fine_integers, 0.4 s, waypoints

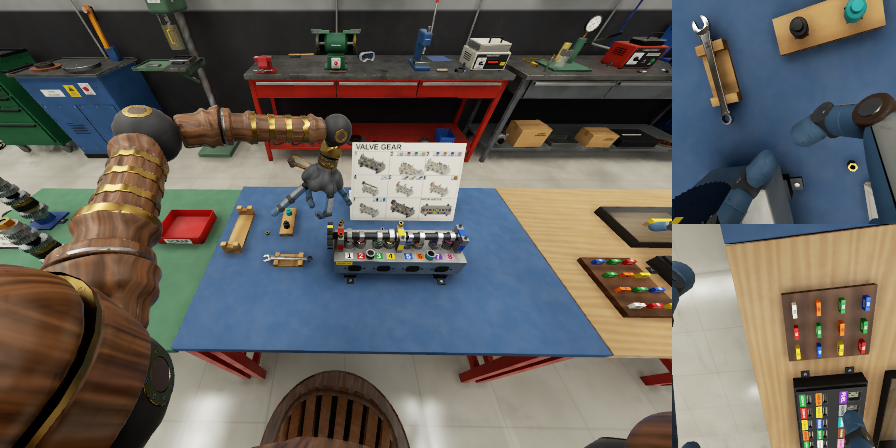R 500 -795 257, 0 0 -100, 74 -67 0, 195, tips 0 -110 179, 145 0 158, 0 110 179, -146 0 158. L 643 183 132, -19 25 -95, 77 64 2, 24, tips 0 22 163, 144 0 159, 0 -21 163, -146 0 157. Base. Head 10 48. Camera 114 11 685, 65 12 -75, 18 -98 0
50038,-79520,25739,-28697,-12783,5,19540,0,-10974,17867,14533,2,15782,10,10953,17881,-14550,3,15792,64264,18348,13193,-12085,-25857,-2146,2364,0,2205,16259,14411,-1,15934,28,-2119,16264,-14635,18,15717,0,0,0,1762,8409

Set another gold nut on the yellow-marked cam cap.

50023,-79558,25711,-28700,-12781,29,19540,0,-10975,17863,14512,2,15800,10,10880,17894,-14558,3,15779,64376,19293,10165,-13130,-25131,-2186,2367,0,2210,16251,14606,-2,15746,34,-2148,16284,-14645,18,15706,0,2,-3,1756,8409
